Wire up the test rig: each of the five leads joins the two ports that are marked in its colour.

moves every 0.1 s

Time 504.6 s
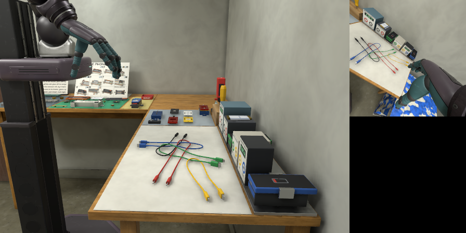C517 R447517409500600500600500498096t515488623i521606624m504606625r487607622l472604602e379404455

hold
B502497500
B508488500
R500500499 B517476499
R502501497 B525465498
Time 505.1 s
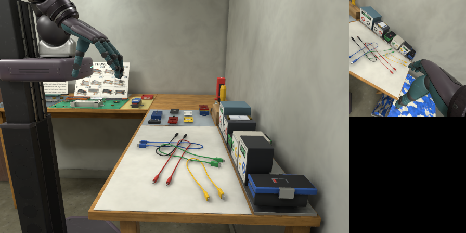C517 R449516405500600500600500498096t515488623i521606624m504606625r487607622l472604602e382404450

B530456498
B533452498
B534451498
B533453498
B530457499
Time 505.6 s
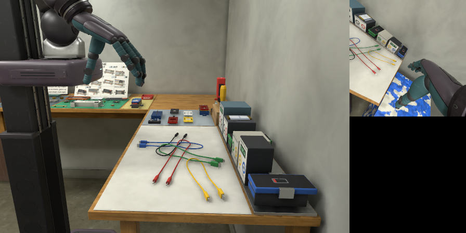C517 R467517377500600500600500497096t515488623i521606624m504606625r487607622l472604602e399404424

B524465499
B517475499
B509487499
hold
hold
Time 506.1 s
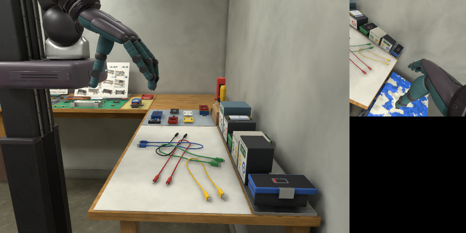C517 R474517366500600500600500497096t515488623i521606624m504606625r487607622l472604602e406404413

hold
hold
hold
hold
hold
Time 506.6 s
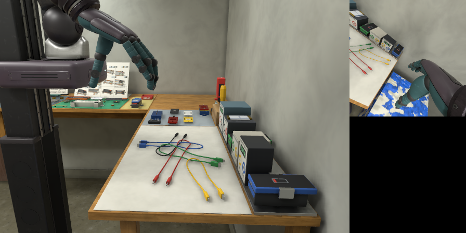C517 R474517366500600500600500497096t515488623i521606624m504606625r487607622l472604602e406404413

hold
Rm500499500
Ri498500500m500485500r500492501l500499501
Ri496500500m500453485r500462496l502480507
Ri495500500m501445465r502438471l505448498
Rm502460454r502448450l507438471
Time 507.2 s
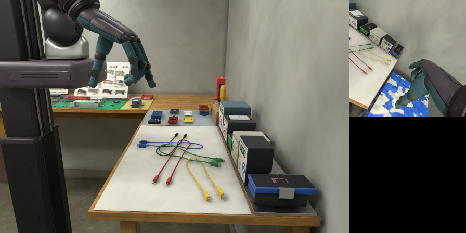C517 R474517366500600500600500497080t515488623i517606624m504560609r487565615l474578609e406404413

Ri498500500m502484465r503475452l505460452
hold
Rl500501483
Rl501500498
R502502504500501500500t500511501i500489501r500501499l500501498
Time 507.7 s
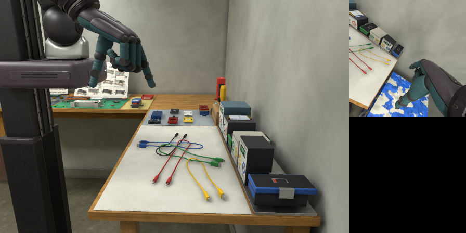C517 R474517366500600500600500497071t515488623i515605624m506544575r490540567l479538562e406404413

R506507511500503500500
R512513520500506499500t500513500i500487499
R516518528500510499500t500510496i500487489
R520522534500514498500t500512490i500485483
R522526539500518498500t501512484i501489486
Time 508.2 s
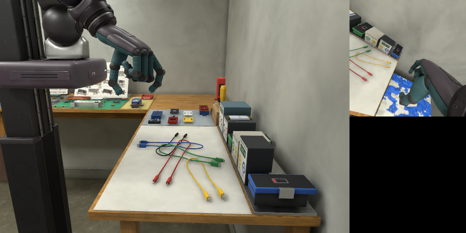C517 R481524376502600500599498484036t515510618i516579611m506544575r490541566l478539560e407405412

R522529543500522498500t501510486i501490493
R521529544500525498500t501511492i501490498e475540441
R521526542499528498500t501510497i502487499e492549435
R524524540498530496500t501512499i501495500e521552437
R526524540498532496500i501495500e550553444
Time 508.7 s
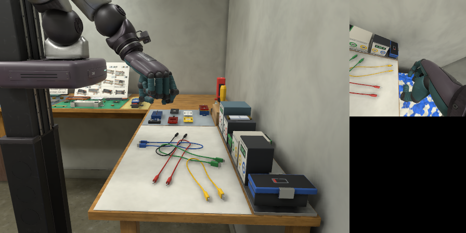C517 R489535392504600499587496451014t517525606i518565608m506544575r490541566l478539560e403421389

R525525540498533496500i500497500e576552456
R523526540497533497500i500498499e594551472
R522526540497533498500t500504497i501490495m500500498r500500498l501500498e604550489
R522526540496533498500t500502500i500499500m500499500r500499500l501500500e606551505
R522526539496533498500t501506498i501494498m500500499r500500499l500500499e601551518
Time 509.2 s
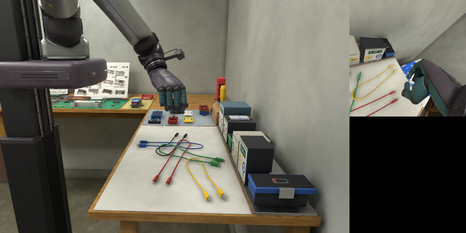C517 R501547411508599493549490413003t518533605i519559606m506543574r490540566l479539559e440443377

R521526539496533498500t500499502i499504503m500500501r500500501l500500501e593553530
R521526540496533499500t500499501e583549538
R521526541496533499500e575539550
R522527542496532500500e567529560
R523528542496531500500e559519568
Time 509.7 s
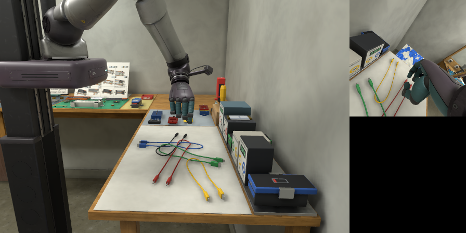C517 R511559428504599485502485401005t518533606i518562608m506544574r490540566l479539560e476462394

R525530541496530500500e549520566
R525532537497528499500e539530558
R525535531497524499500e530533551
R523537522498521500500e523530546
R521537512499517500500e516529536
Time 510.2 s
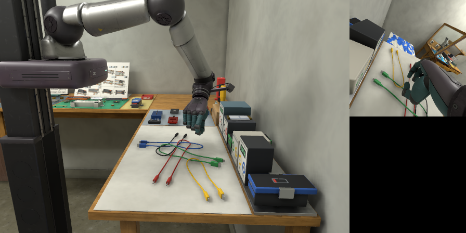C517 R522574442497598479465480409005t518533606i518562608m506544574r490540566l479539560e493474419

R518535504499513500500e510530525
R514532497499510499500e506531514
R511527495500506499500
R509522494500504499500
R506516496
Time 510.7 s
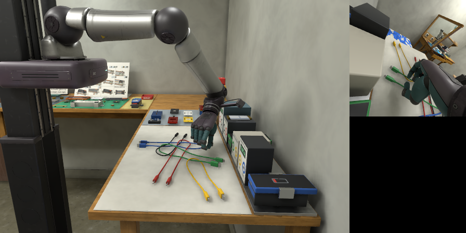C517 R528587441495598479453479414005t518533606i518562608m506544574r490540566l479539560e496485427

R503509497500500500500
hold
hold
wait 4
R498499500
hold
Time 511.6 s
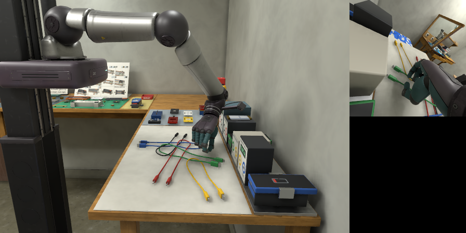C517 R528589441495598479454479414005t518533606i518562608m506544574r490540566l479539560e496487428

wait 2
R500499499
R501499498
R503499497499500500500
R504499497
R504501497499500501500
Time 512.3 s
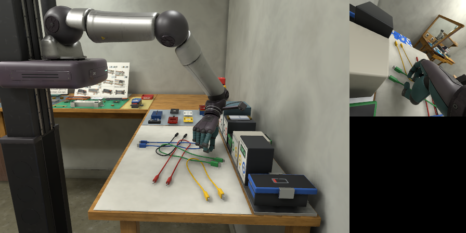C517 R529588441494598479454478414005t518533606i518562608m506544574r490540566l479539560e496488428

R504503497499501501500
R503505498
R502506498499500500500
R502506498
R502506498499500500500
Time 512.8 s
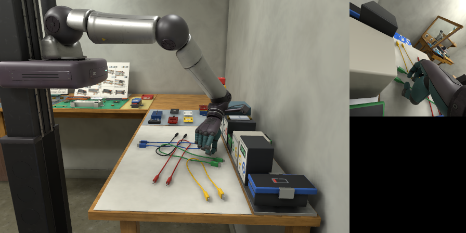C517 R531591440493597477454477414005t518533606i518562608m506544574r490540566l479539560e497490430

R502506498
R501506499
R501506498
R500506499
R500505499
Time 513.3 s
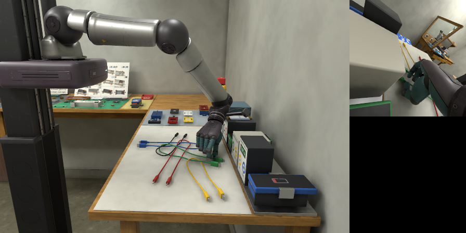C517 R532594439493597477453476415005t518533606i518562608m506544574r490540566l479539560e497493431

R500504499
R500503499
R500503499
R499502500
R499499499
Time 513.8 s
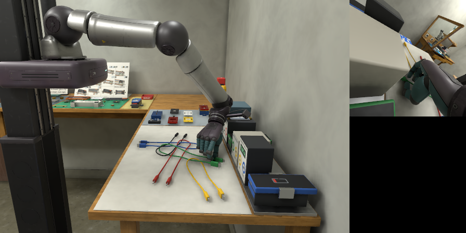C517 R532595439493597477453476415004t517533606i518562608m506544574r490540566l479539560e497494432

Rt500499501
R499499499
Rt500499501
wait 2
R499500501t500499500
R498501501499500500500t500505500i501495500
hold
Rt500504500i501495500
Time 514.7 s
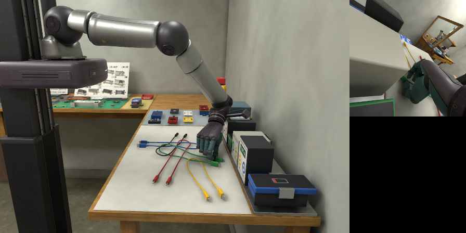C517 R532595439493597476453476415001t518535607i519558608m506544574r490540566l479539560e497494432

Ri501495500
Ri500495499
Rt500502499i500495499
R499500499t500500499i500499500
Rt500503498i501496498m500500499r500500499l500500499
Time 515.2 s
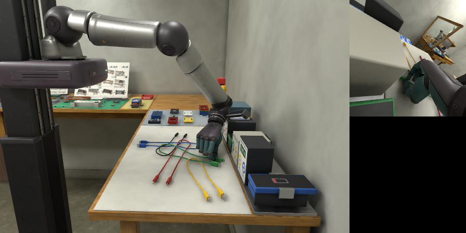C517 R532595439493597476453476415000t518536607i519553608m507544574r490540566l479539560e497494432

Rt500504498i501495498m500500497r500500497l500500498
R499497499l500500497
R499494500m500500497r500500497
R500489500i501496497r500501498l500500498
R499484500t501505498i501496497m500500498
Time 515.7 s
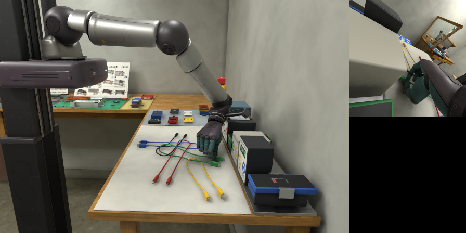C517 R532593439493597476454476415000t517537606i519552608m507544570r490540562l478540556e497493432

R499480499
R499478499
R499484499t500506497i500494497m500500498r500500498l501501499
hold
R499497499t501507496i501493496m500500498r499501498l500501498
